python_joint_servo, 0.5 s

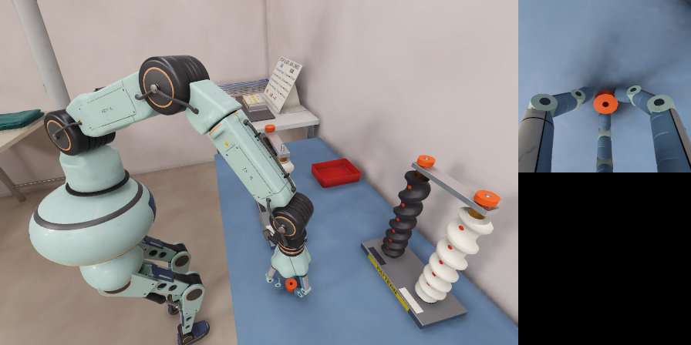R joints 55 60 77 10 39 -39, 302 -497 19, -1 0 -100, 91 -41 -1, 33, tips 0 -25 146, 20 12 147, -22 12 146. Torso joints 269. Base. Camera 78 -774 619, 41 72 -56, 84 -53 -7
arm.servo_j([0.963, 1.049, 1.348, 0.179, 0.676, -0.682])
arm.gripper.move(0.033)
arm.move_thumb(0.000, -0.025, 0.146)
arm.move_index(0.020, 0.012, 0.147)
arm.move_middle(-0.022, 0.012, 0.146)
torso.move(0.269)
base.move(0.000, 0.000, 0.000)

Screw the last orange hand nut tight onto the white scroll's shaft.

arm.gripper.move(0.013)
arm.move_thumb(0.000, -0.018, 0.145)
arm.move_index(0.011, 0.006, 0.144)
arm.move_middle(-0.014, 0.008, 0.144)
